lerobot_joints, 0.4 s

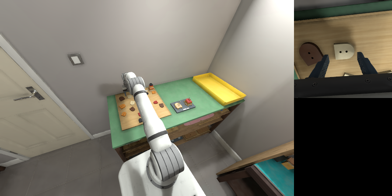R joints 3 70 48 0 62 2, 792 -37 851, 0 0 -100, -9 -100 0, 64. Torso joints 544. Base. Head -25 45. Camera -2 116 1578, 64 -30 -71, -42 -91 0
{"j1.pos": 2.9, "j2.pos": 70.0, "j3.pos": 48.1, "j4.pos": 0.0, "j5.pos": 61.9, "j6.pos": 2.4, "grip.pos": 58, "t1.pos": 544.5, "forward.pos": 0.0, "left.pos": 0.0, "turn_left.pos": 0.0, "pan.pos": -24.9, "tilt.pos": 45.0}

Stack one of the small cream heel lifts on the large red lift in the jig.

{"j1.pos": 3.3, "j2.pos": 72.6, "j3.pos": 47.0, "j4.pos": 0.0, "j5.pos": 60.4, "j6.pos": 2.6, "grip.pos": 58, "t1.pos": 544.5, "forward.pos": 0.1, "left.pos": 0.0, "turn_left.pos": 0.0, "pan.pos": -24.9, "tilt.pos": 45.0}
